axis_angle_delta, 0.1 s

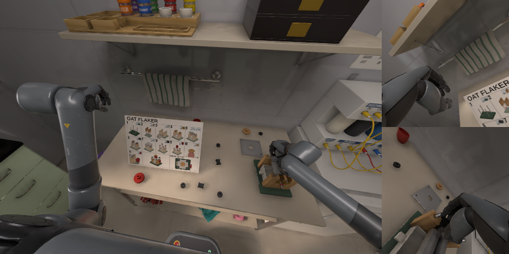R 549 -357 141, 3 -20 -98, 100 9 1, 23, tips 17 27 124, 25 66 125, 6 66 124, -13 42 57. L 498 421 404, 33 10 -94, -91 -24 -34, 14, tips 16 -31 123, 25 -62 124, 6 -62 124, -13 -40 66. Base. Camera 128 12 736, 68 11 -73, 16 -99 0

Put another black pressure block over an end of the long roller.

right position: -0.1 0.0 -0.1; rotation: -0.49 0.87 0.06 0.7; gripper: 0.8; thumb: 0.5 3.5 -1.4; index: -0.2 -1.8 -0.6; middle: 0.0 -1.7 -0.8; ring: 0.0 -0.1 0.0
left position: 0.1 0.0 -0.1; rotation: -0.57 0.81 -0.14 0.1; gripper: 1.4; thumb: 0.0 0.1 0.0; index: 0.0 0.0 0.0; middle: 0.0 0.0 0.0; ring: 0.0 0.0 0.0
